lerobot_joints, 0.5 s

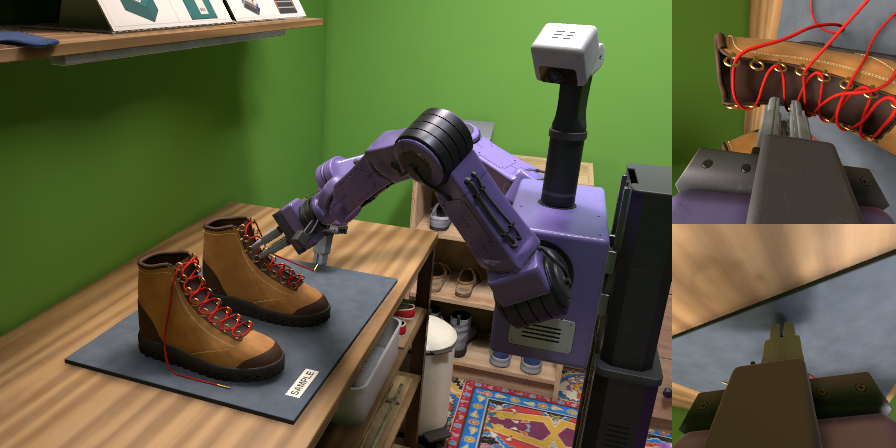R joints 113 39 60 87 -40 -77 163, 575 -157 37, 6 26 -96, -97 23 0, 3. L joints 150 17 36 112 -95 -48 24, 603 111 160, 79 2 -61, -61 -2 -79, 12. Torso joints 602. Base. Camera 58 1267 671, 30 -89 -34, -94 -33 4
{"right_j1.pos": 113.2, "right_j2.pos": 38.7, "right_j3.pos": 60.4, "right_j4.pos": 87.1, "right_j5.pos": -39.6, "right_j6.pos": -76.5, "right_j7.pos": 162.9, "right_grip.pos": 3, "left_j1.pos": 149.6, "left_j2.pos": 17.0, "left_j3.pos": 35.7, "left_j4.pos": 112.3, "left_j5.pos": -94.6, "left_j6.pos": -47.6, "left_j7.pos": 23.5, "left_grip.pos": 13, "t1.pos": 602.1, "forward.pos": 0.0, "left.pos": 0.0, "turn_left.pos": 0.0}

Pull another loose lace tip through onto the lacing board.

{"right_j1.pos": 115.1, "right_j2.pos": 32.5, "right_j3.pos": 57.2, "right_j4.pos": 84.2, "right_j5.pos": -38.0, "right_j6.pos": -78.4, "right_j7.pos": 165.6, "right_grip.pos": 32, "left_j1.pos": 148.4, "left_j2.pos": 15.2, "left_j3.pos": 38.4, "left_j4.pos": 108.9, "left_j5.pos": -81.8, "left_j6.pos": -49.1, "left_j7.pos": 15.1, "left_grip.pos": 13, "t1.pos": 602.4, "forward.pos": 0.0, "left.pos": 0.0, "turn_left.pos": 0.0}
